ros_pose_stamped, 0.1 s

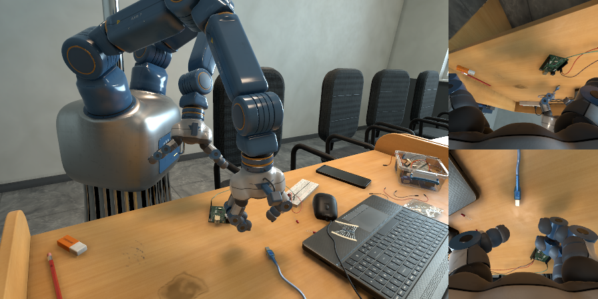R 536 -379 69, 10 5 -99, -90 -42 -12, 36, tips 0 -30 108, 15 29 110, -15 29 109. L 342 -255 106, 10 -47 -88, 88 45 -14, 115, tips 0 92 100, 15 -91 103, -15 -91 103. Camera 556 -853 386, -19 92 -35, 97 22 6
right_pose: {position: {x: 0.5361, y: -0.3786, z: 0.0694}, orientation: {x: -0.841, y: 0.538, z: -0.030, w: 0.050}}
right_gripper: {position: 0.0361}
right_thumb: {thumb_x: 0.0000, thumb_y: -0.0299, thumb_z: 0.1079}
right_index: {index_x: 0.0153, index_y: 0.0288, index_z: 0.1095}
right_middle: {middle_x: -0.0154, middle_y: 0.0287, middle_z: 0.1094}
left_pose: {position: {x: 0.3418, y: -0.2546, z: 0.1061}, orientation: {x: 0.494, y: 0.834, z: -0.182, w: 0.167}}
left_gripper: {position: 0.1146}
left_thumb: {thumb_x: 0.0000, thumb_y: 0.0917, thumb_z: 0.0999}
left_index: {index_x: 0.0152, index_y: -0.0907, index_z: 0.1031}
left_middle: {middle_x: -0.0152, middle_y: -0.0907, middle_z: 0.1031}

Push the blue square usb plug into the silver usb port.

right_pose: {position: {x: 0.5580, y: -0.3975, z: 0.0639}, orientation: {x: -0.840, y: 0.537, z: -0.039, w: 0.063}}
right_gripper: {position: 0.0273}
right_thumb: {thumb_x: 0.0000, thumb_y: -0.0249, thumb_z: 0.1079}
right_index: {index_x: 0.0153, index_y: 0.0238, index_z: 0.1095}
right_middle: {middle_x: -0.0154, middle_y: 0.0237, middle_z: 0.1094}
left_pose: {position: {x: 0.3491, y: -0.2755, z: 0.0977}, orientation: {x: 0.476, y: 0.843, z: -0.177, w: 0.175}}
left_thumb: {thumb_x: 0.0000, thumb_y: 0.0918, thumb_z: 0.0997}
left_index: {index_x: 0.0152, index_y: -0.0916, index_z: 0.1027}
left_middle: {middle_x: -0.0152, middle_y: -0.0916, middle_z: 0.1027}
